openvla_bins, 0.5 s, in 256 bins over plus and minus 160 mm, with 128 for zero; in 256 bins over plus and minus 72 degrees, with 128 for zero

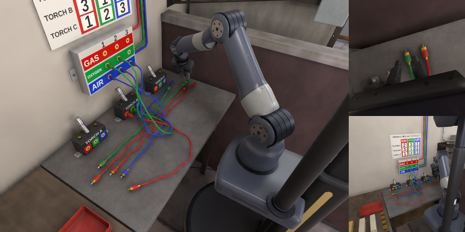R 60 -223 1242, 16 47 87, 86 36 -35, 28. Base. Camera 748, 3 -73 -69

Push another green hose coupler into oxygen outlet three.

130 138 143 128 129 129 65 128 128 128
